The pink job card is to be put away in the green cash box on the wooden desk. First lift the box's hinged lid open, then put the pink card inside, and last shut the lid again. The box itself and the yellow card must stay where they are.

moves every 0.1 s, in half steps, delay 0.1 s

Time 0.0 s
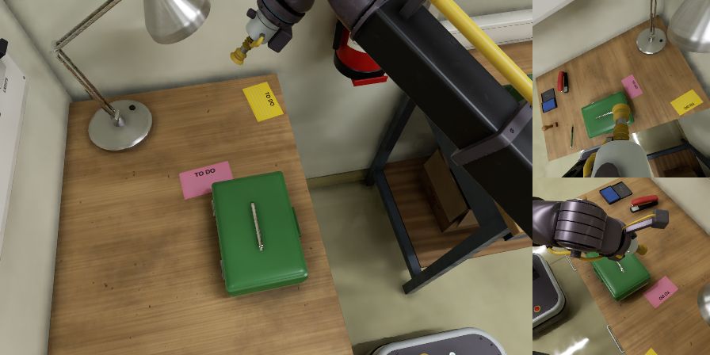C561 R489606366441580493499508600040e534575352

hold
R510510497505498497500
R525526490513496490500
R542542485526490481500
R552556482538484469500
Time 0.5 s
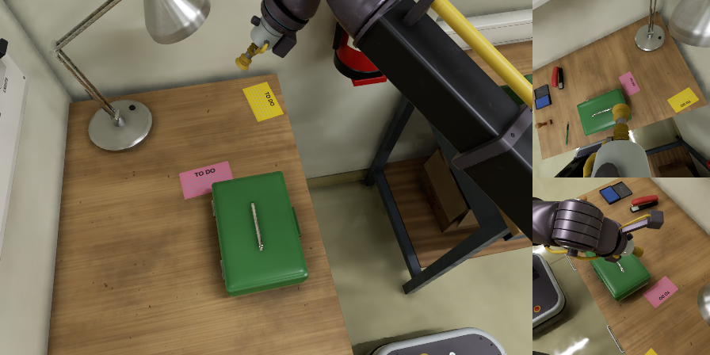C561 R492609364444583497497502600040e535576350

R559566478546478467500
R564574475546472471500
R568580474535466489500
R568582474520464511500
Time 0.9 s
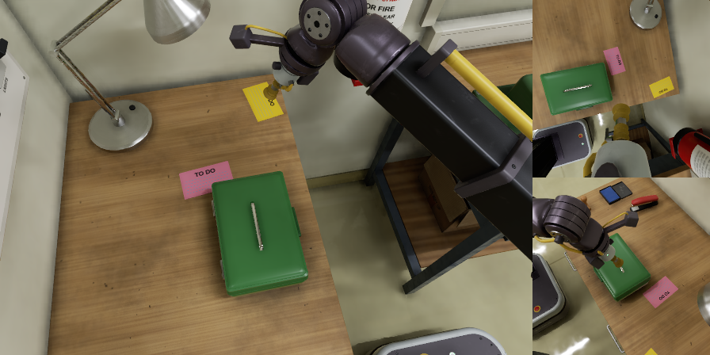C561 R504622360461591515479475594040e539584338

R565586476507464533500
R562588476499468547500
R559588478491476556500
R553588479484484560500
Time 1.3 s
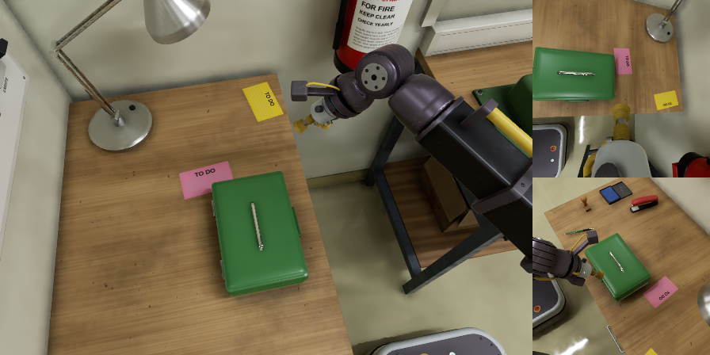C561 R517640355438578507465464586040e560604333

R546586480478488559500
R540584481475492553500
R532586484473494550500
R526590485473494546500
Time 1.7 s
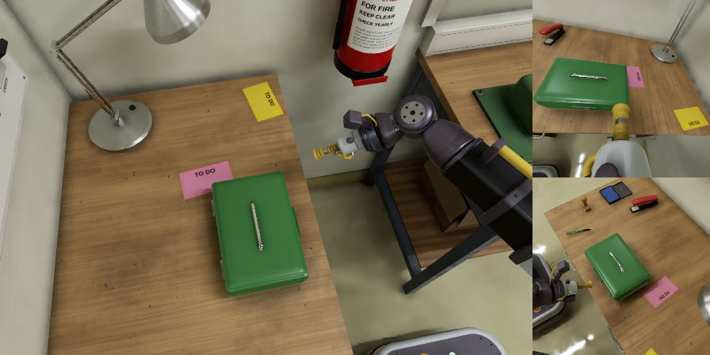C561 R526657351413548492473465589040e580630334

R515592487476494539500
R499588487480494530500
R486578487485496522500
R477558492490496515500
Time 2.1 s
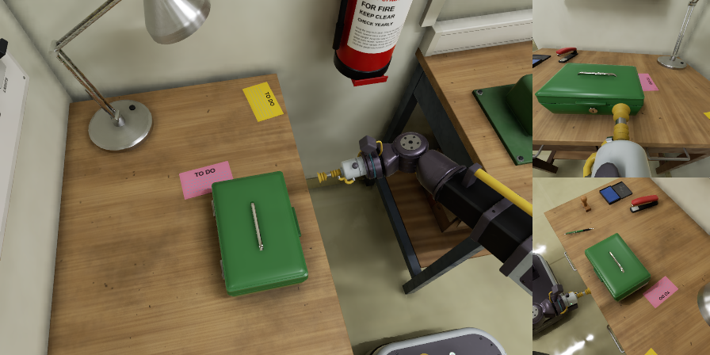C561 R528675348404523483477472593040e587656336

R478538494495498507500
R485518497
hold
hold
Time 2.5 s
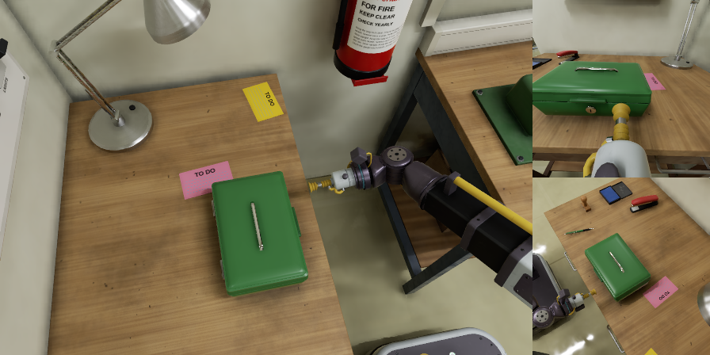C561 R524682347403517482477474594040e584667336

R497502499
R484510496
R467520496
R458520494
R455514494
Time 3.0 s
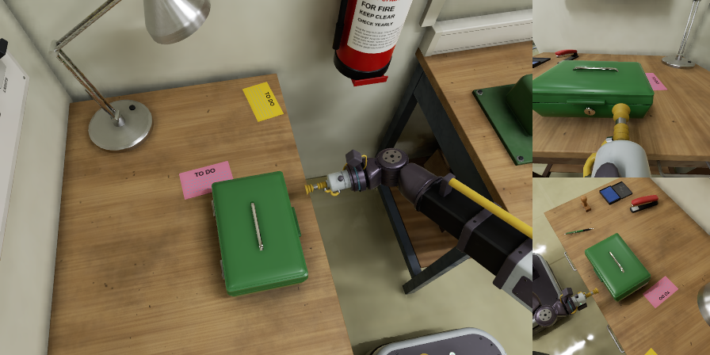C561 R520685347403518482477474594040e579669336

R461506492
R469502495500500500460
R478500494
R485500497
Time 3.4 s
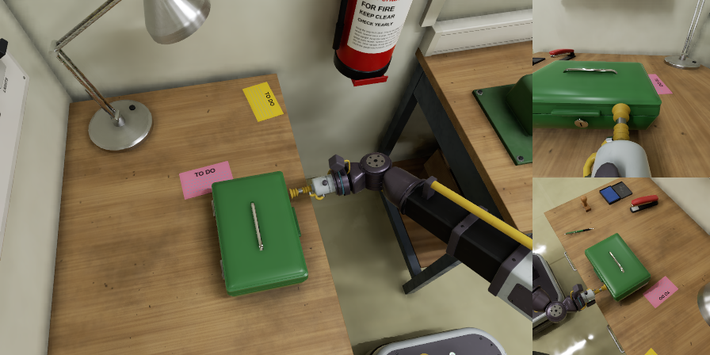C561 R512686345403518481477474594040e573670335

R493500500
hold
hold
hold
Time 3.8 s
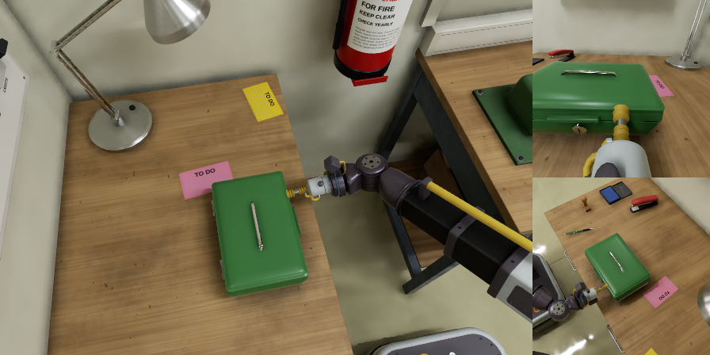C561 R511686345403518481477474594000e573670335

hold
R498488501501500495500
R496474500503500485500
R493454500504500475500
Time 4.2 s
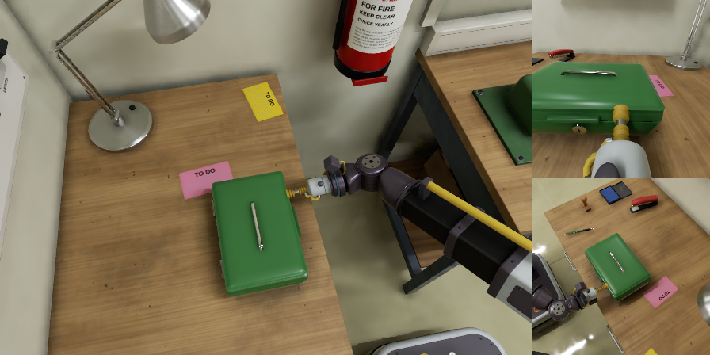C561 R511686345404519481477474594000e573669335

R487442498505500469500
R479436496508502465500
R474434494509502463500
R469436495508500461500
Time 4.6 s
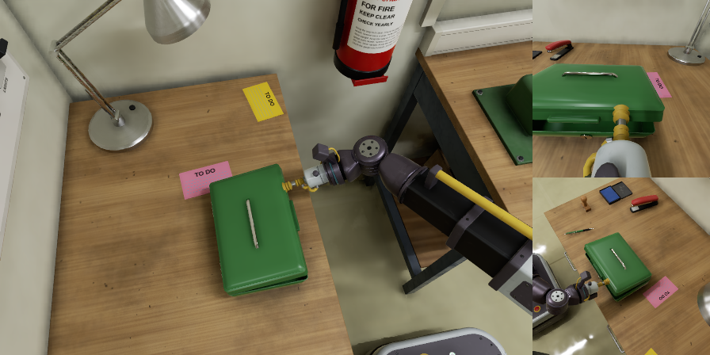C561 R509675345410539483472476593000e568652334

R464438493508500461500
R458442492508500461500
R453444490508500461500
R448450491508500461500
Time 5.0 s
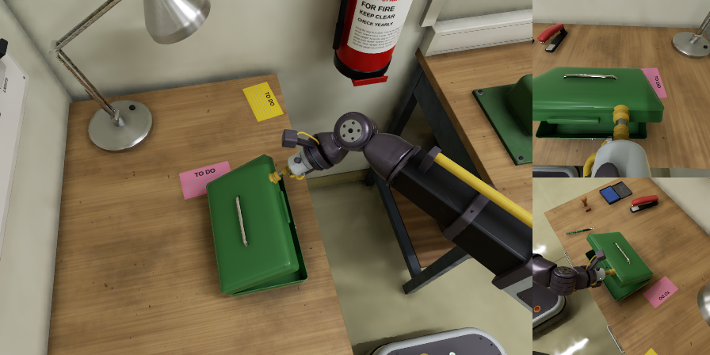C561 R502663343424563485466480592000e556632332

R446454490508500461500
R443460489509500463500
R438464489509500463500
R436470489508500461500
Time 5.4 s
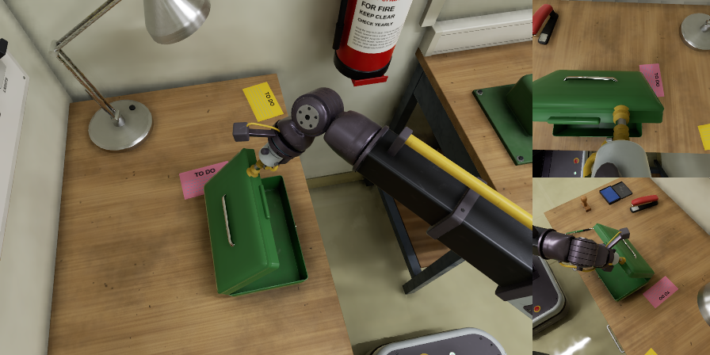C561 R490653341447584490461486591000e532614330

R433476488508500461500
R433482488508500461500
R430488487508500461500
R429494488508498461500
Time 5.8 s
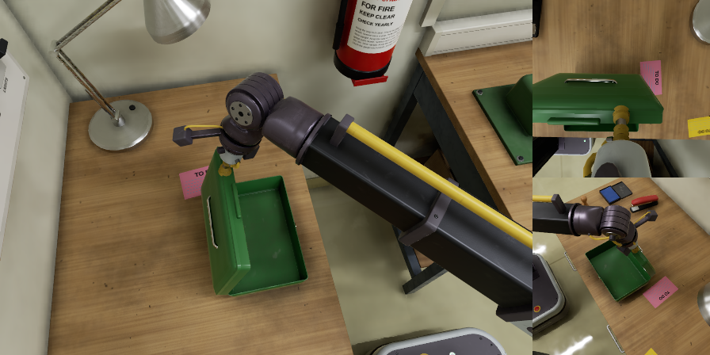C561 R479649339469595494458492591000e514607328

R429500488508498461500
R433506488507500464500
R438510489506500466500
R449510492506500474500
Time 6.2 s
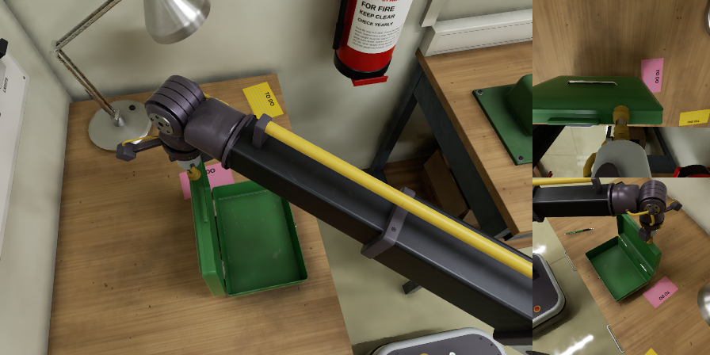C561 R463649336500600500457500590000e482604323

R465510495503498482530
R482506497501498490500
R493502500
hold
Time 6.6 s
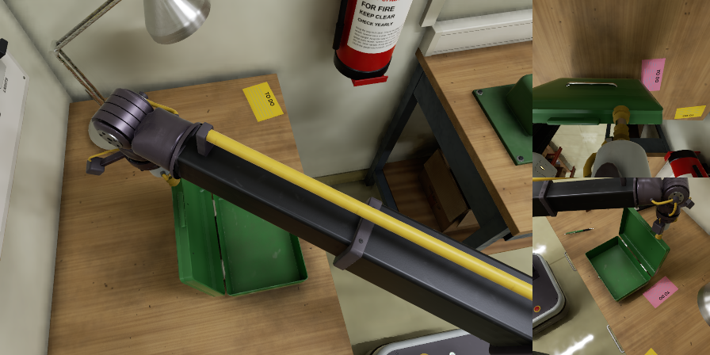C561 R457651335512599503457503590000e473606322

hold
hold
hold
hold
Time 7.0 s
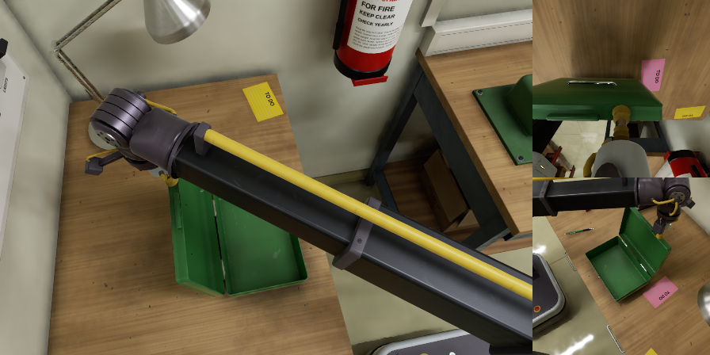C561 R457650335512599503457503590040e473605322

R505482504499500503500
R512462514501500506500
R531454538506502515500
R548464563511504526500
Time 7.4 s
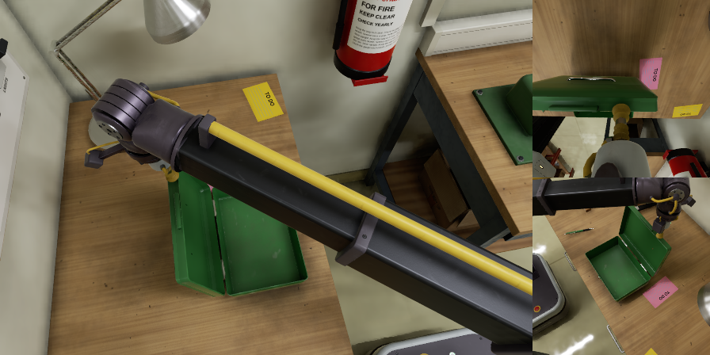C561 R458646337509600503457501590040e475602323

R558494580513504534500
R557526587514502536500
R547556586513500530500
R538574582509500523500
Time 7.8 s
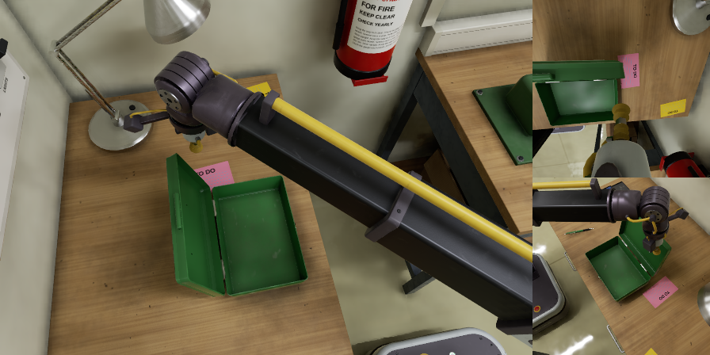C561 R469646352487599512460484590040e493601332

R528588572502498511500
R517598562494498501500
R503606549487496494500
R492610539485494490500
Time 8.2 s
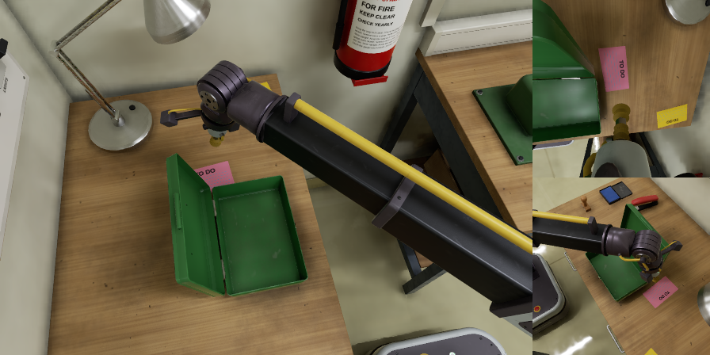C561 R474664366481598511460482590040e503617344

R482610522484492488500
R475604510487492489500
R475584496492494493500
R476560491496496498500
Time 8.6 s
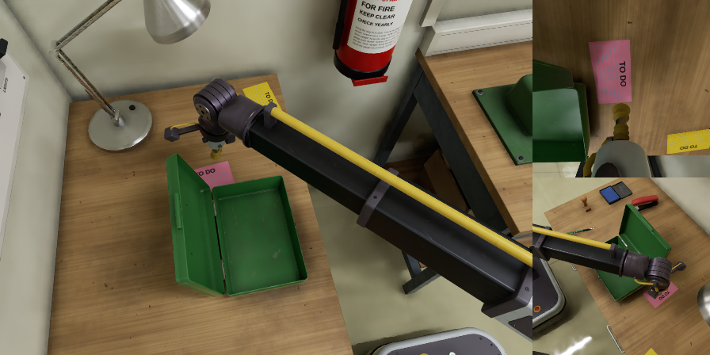C561 R470686370488599500455494589040e497635354

R487530489
R494510494
hold
R500500500
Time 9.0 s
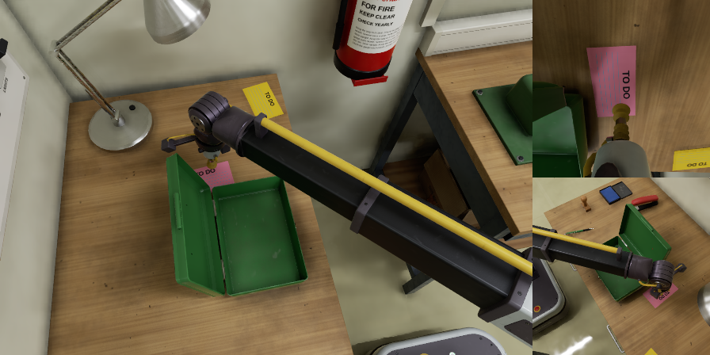C561 R467692368488599499454495589040e493642354

hold
R498510501
R497530499
R495546499
R495548499
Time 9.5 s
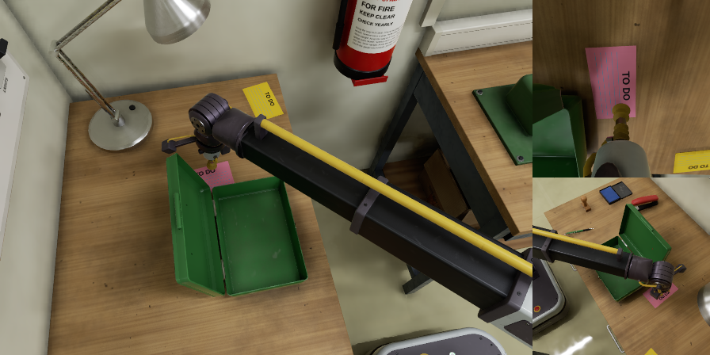C561 R467694369488599499454495589040e493644354

R496540500500500500460
R497530499
R497520499
R500508500
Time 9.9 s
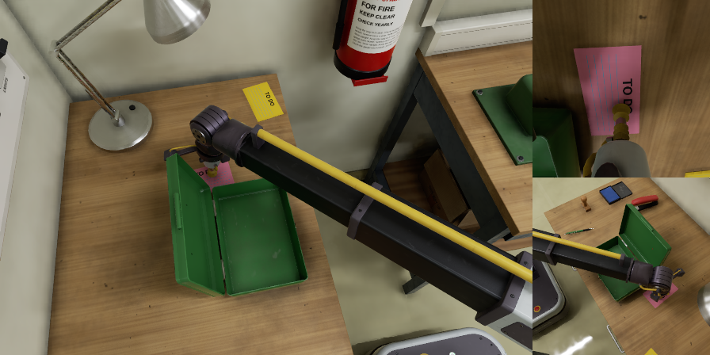C561 R466703368488599499454495589000e492652354

hold
hold
hold
hold
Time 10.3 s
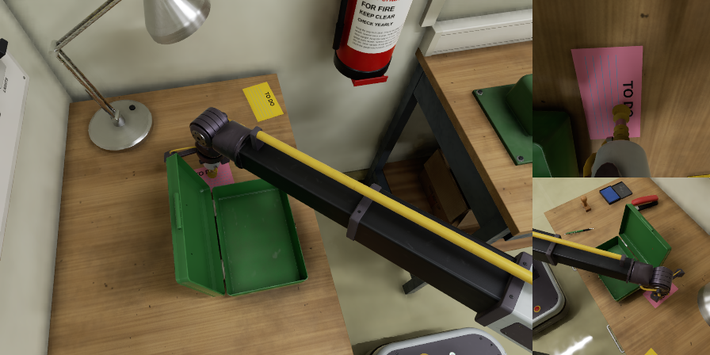C561 R466703368489599499454495589000e491653354

R515488510500502500500
R533470518500504500500
R556446525498506501500
R571434524500506500500
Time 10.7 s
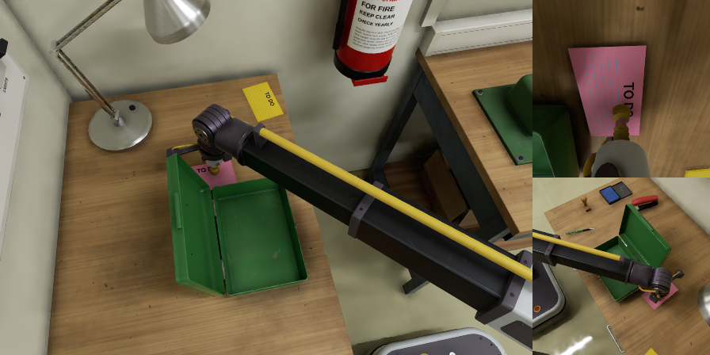C561 R469701370489599499455496589000e494650355

R581428513503502501500
R583426496507494505500
R573436474517476509500
R558448460525462511500
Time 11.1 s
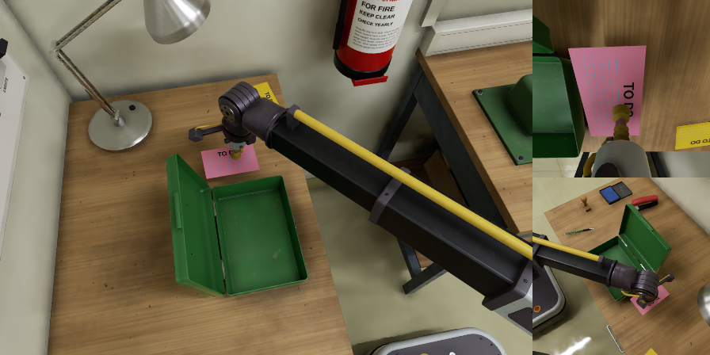C561 R486685372486599502454492589000e514635353

R540464449530454508500
R528472445529450506500
R519482441526448501500
R514488441520446498500
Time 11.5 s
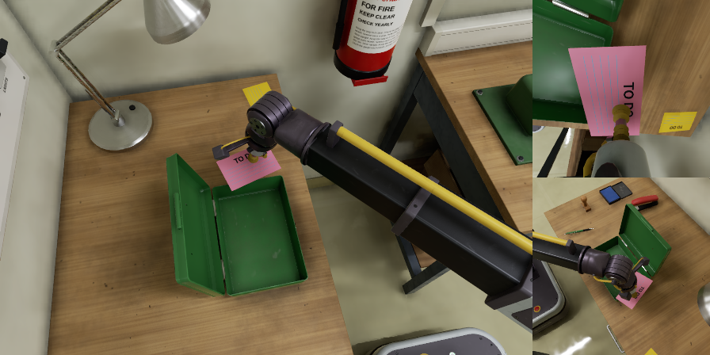C561 R493679363479597514433475570000e523632340

R508496442515446494500
R504500440510444490500
R502506439507444484500
R502512439502444480500
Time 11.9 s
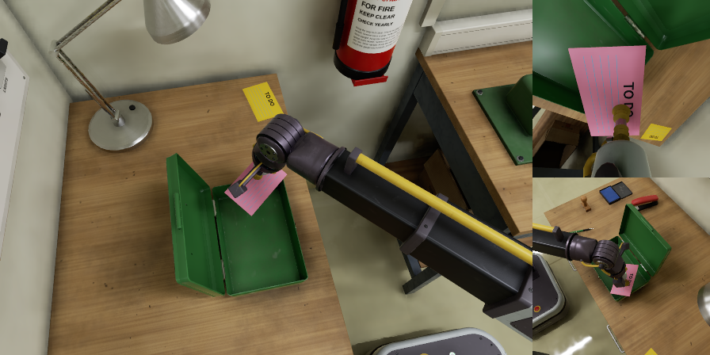C561 R495677350477596516409473532000e526631326

R498518441500446479500
R498524444498446480500
R496534445496446481500
R497546446495446480500
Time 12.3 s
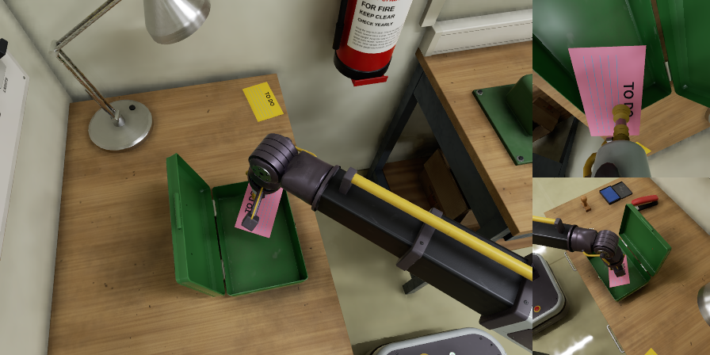C561 R495681340484598510401484501000e523633321

R496564454494450482500
R495576459495456484500
R497570474497474490500
R498558485
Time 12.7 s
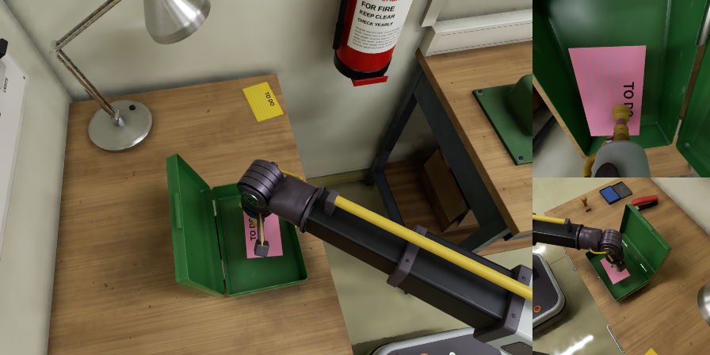C561 R494692330494600504406495467000e519642315

R500540496500498500500
R499526498501500502530
R500512500
hold
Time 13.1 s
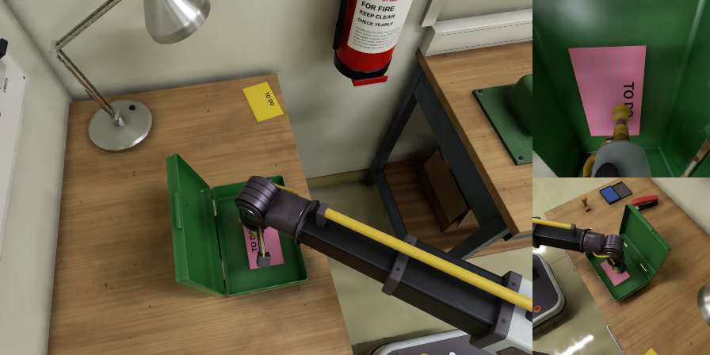C561 R494701328496600503407497462000e518650314

hold
hold
hold
R500480500
R499456503501500502500
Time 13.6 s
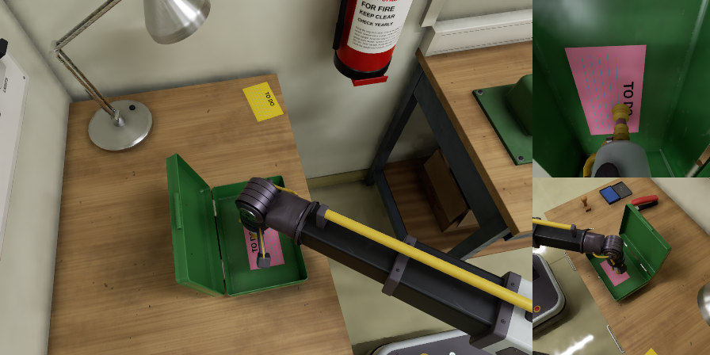C561 R494702328495600503407497463040e518651314

R498428504505500509500
R495410507509502516500
R491398508512504521500
R485394513513504523500
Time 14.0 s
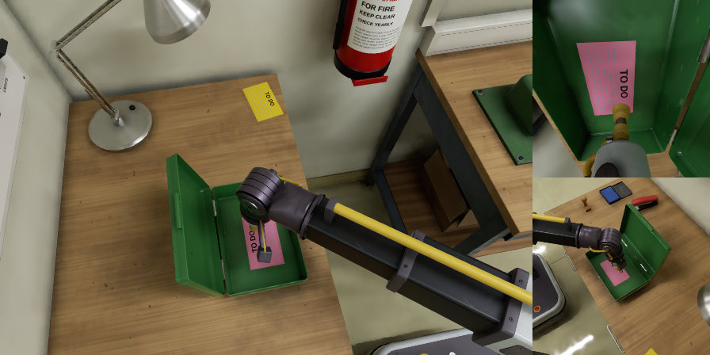C561 R493690329490599506407493463040e520640313

R478396515512504521500
R473398518509504516500
R466402517503502501500
R457404518497502488500
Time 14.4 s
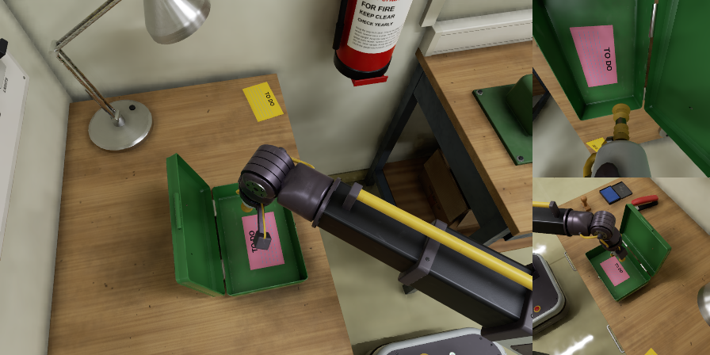C561 R490669332477596514408483465040e522624312

R445410518492502479500
R437416515490502475500
R425426513488502472500
R414440508489500469500
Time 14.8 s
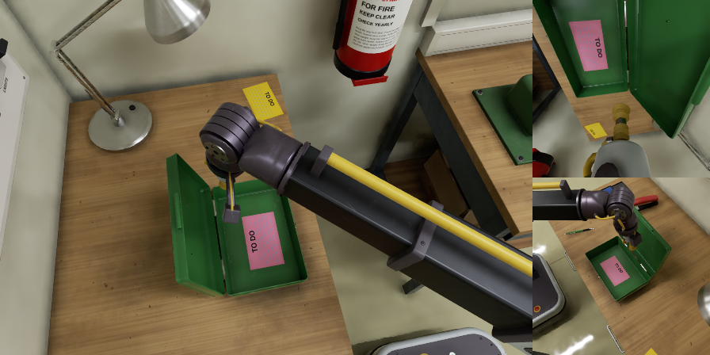C561 R480651335489599511406493466040e507607317

R409464502490498471500
R412488495491498477500
R432510493494498485500
R455522494497498490500
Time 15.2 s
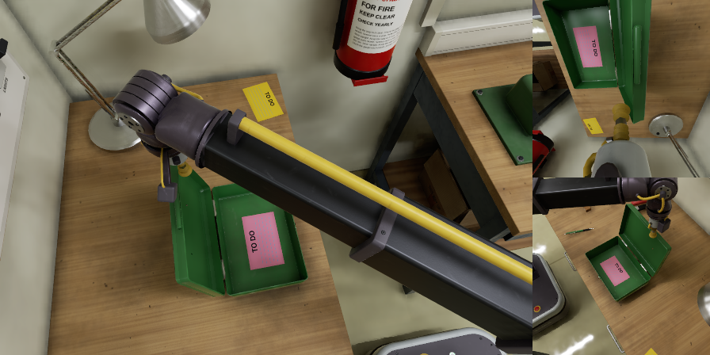C561 R462642336507600504406508466040e481598322

R480530498
R493534500499500498460
R500530500
R503520501
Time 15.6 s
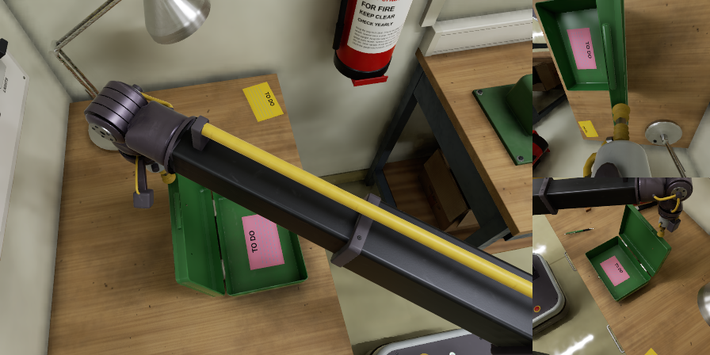C561 R456648335512599502407512465040e473603323

R518508503
R534496506
R552492509
R557492511
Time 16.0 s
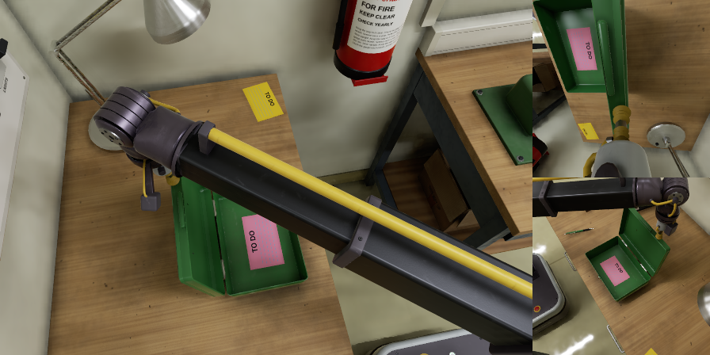C561 R459650335512599502407512465000e475605323

R542496508
hold
hold
hold
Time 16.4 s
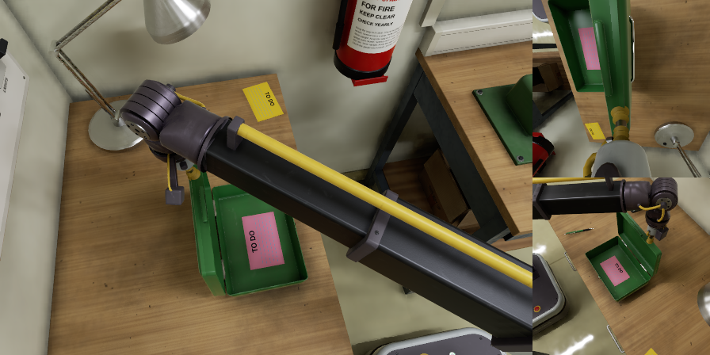C561 R467649337512599502407512465000e483604324

R500498500
hold
R500496500
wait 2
R513494502498500508500
R528494505497500518500
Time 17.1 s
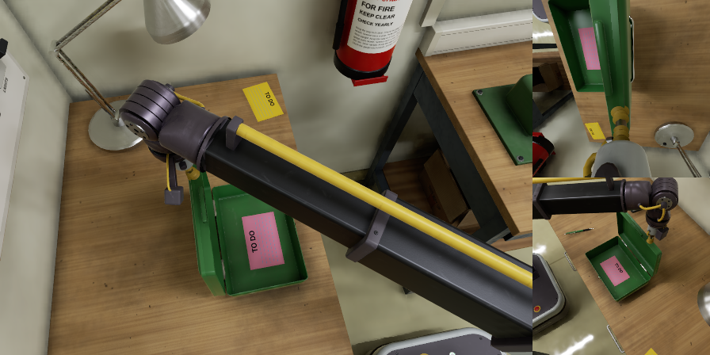C561 R467649337511599502407511465000e484604324

R544496509495500528500
R554498510495500535500
R557502511494500538500
R559508510492500539500
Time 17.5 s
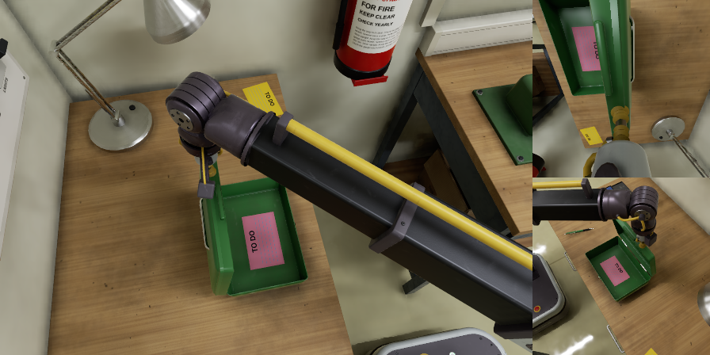C561 R477649339488599498407488465000e504605327

R559512510492500539500
R559516510492500539500
R556520509492500539500
R553524508492500539500
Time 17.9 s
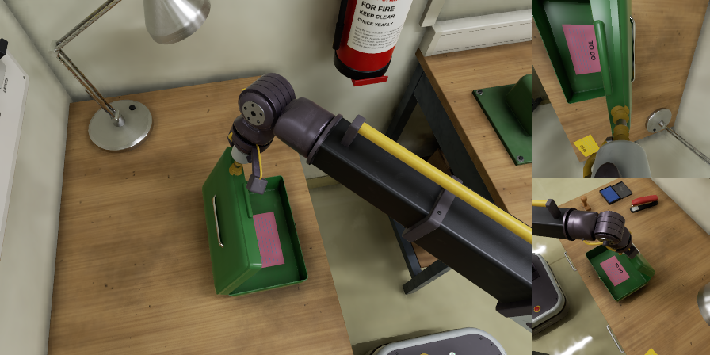C561 R487652341465593493413465466000e521609329

R552530509492500539500
R549532509494500538500
R546536508494500538500
R543540507492500539500
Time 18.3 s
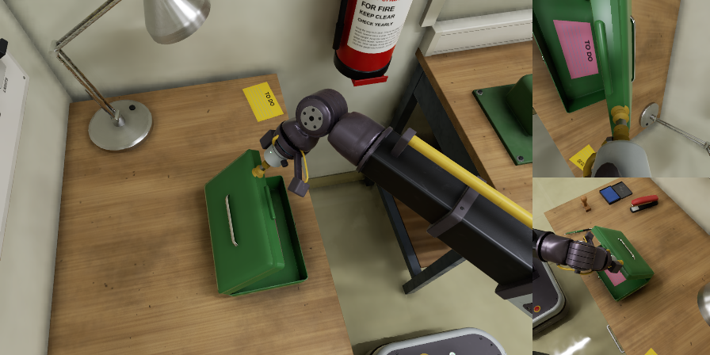C561 R497658343441580489426441468000e541619331

R541544507492500539500
R538546506492500539500
R535550505492500539500
R531552505491500537500
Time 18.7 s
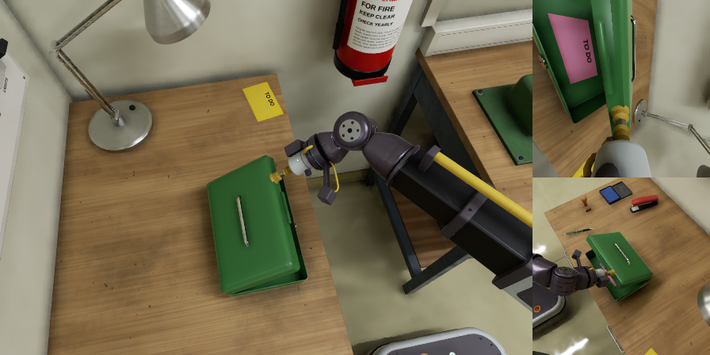C561 R505668344419557484448419472000e561639333

R525552504493500536500
R523550503494500534500
R517546502495500531500
R513542502495500528500
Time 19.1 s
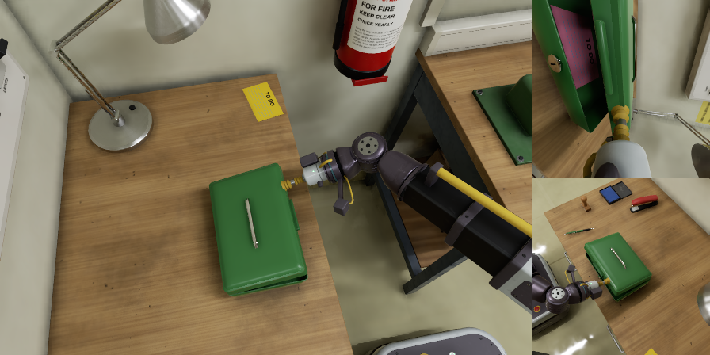C561 R510678345408535482470408476000e570656335

R509536499495500524500
R506530499495500519500
R504524500497500515500
R502518499500500512530
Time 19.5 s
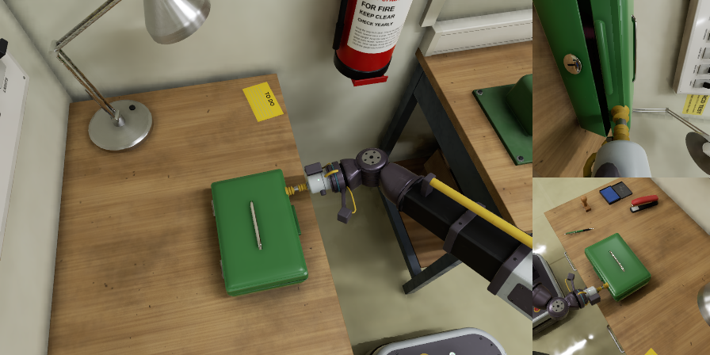C561 R511684345404521482483404479000e572666335

R502510499
hold
R500500500499500498500
hold
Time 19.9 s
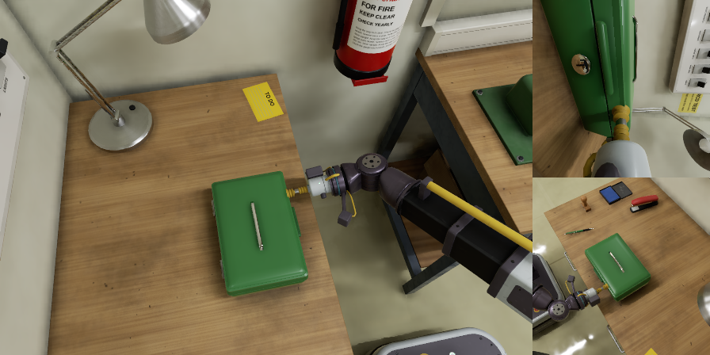C561 R511686345403517482487403479040e573670335

hold
R500500500
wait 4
R497502499
hold
hold
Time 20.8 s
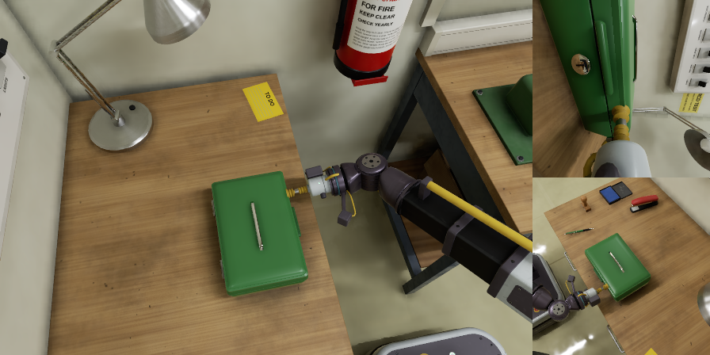C561 R511686345403518482486403480040e573670335

R500500500
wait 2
R521494504495502499500
R543484507490504494500
R564466511492508479500
R569452511500512461500
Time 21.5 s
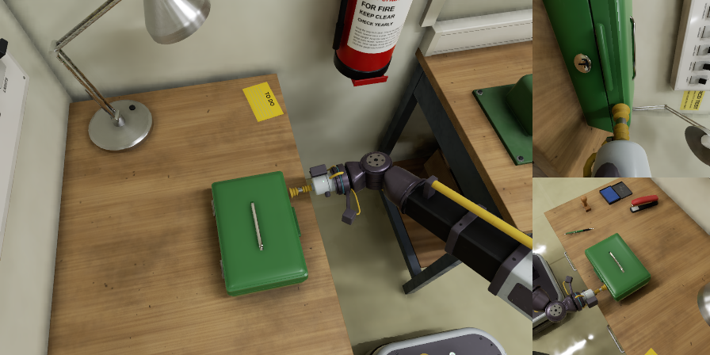C561 R515685346403519482484403483040e576669335

R559448510516514447500
R541450507529510442500
R526454506537504440500
R521454504537502440500
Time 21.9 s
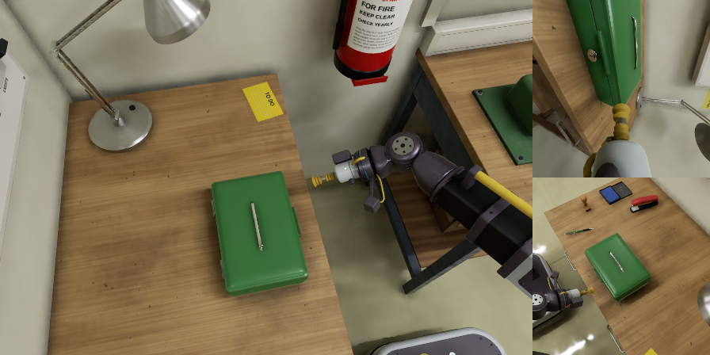C561 R527675348413549492453414478040e583648331

R516452504534502439500
R515446503528506436500
R514430504518516439500
R514416504507528448500
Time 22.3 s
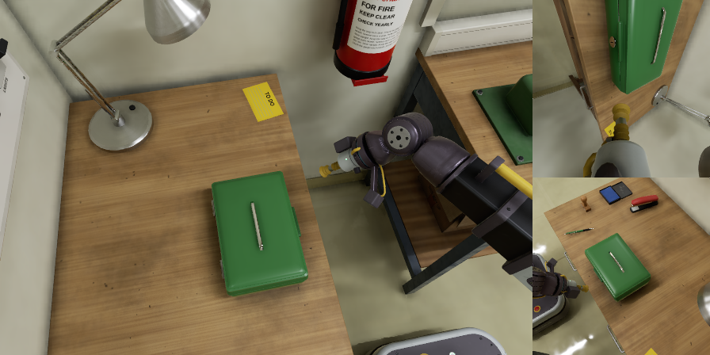C561 R530665349441580509423448463040e575627325

R509422504500530468500
R505438501496524486500
R503464501496514498500
hold
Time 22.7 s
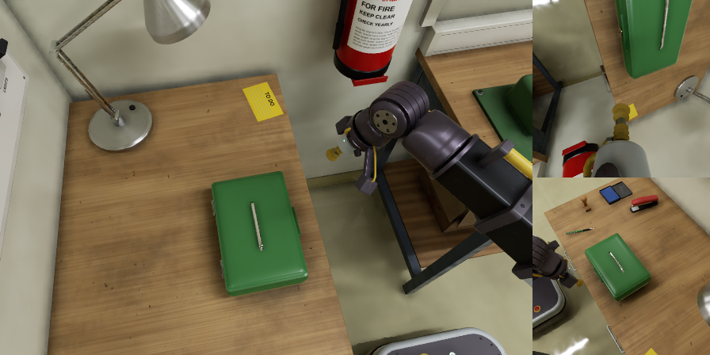C561 R532650349465592519408470477040e566610322

hold
hold
hold
hold
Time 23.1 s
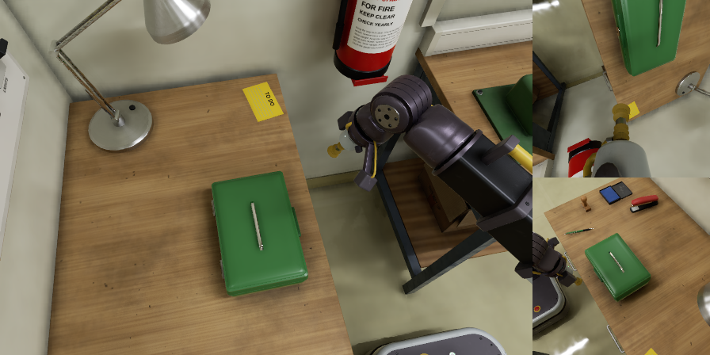C561 R532649349466592519407469480040e566608322

hold
hold
hold
hold
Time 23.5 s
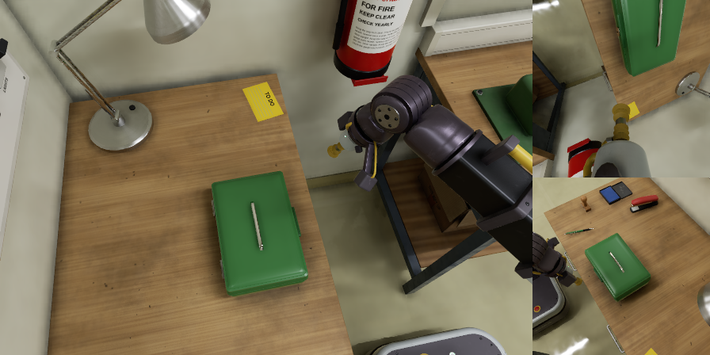C561 R532649349465592519407469480040e566609322

hold
hold
hold
hold
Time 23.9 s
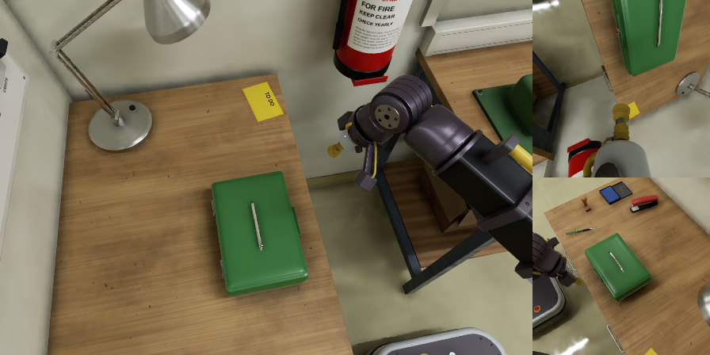C561 R532649349465592519407469480040e566609322

done
